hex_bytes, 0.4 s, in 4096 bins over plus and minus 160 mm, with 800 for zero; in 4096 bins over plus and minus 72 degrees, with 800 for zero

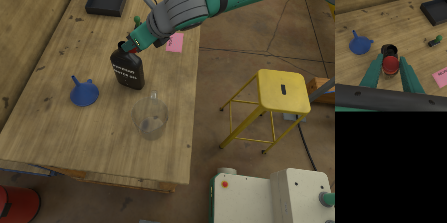R -98 456 458, -51 76 40, 62 0 79, 39. Camera 1577, 3 90 44, 100 -3 0

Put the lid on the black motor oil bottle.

94F80399A865800792C88
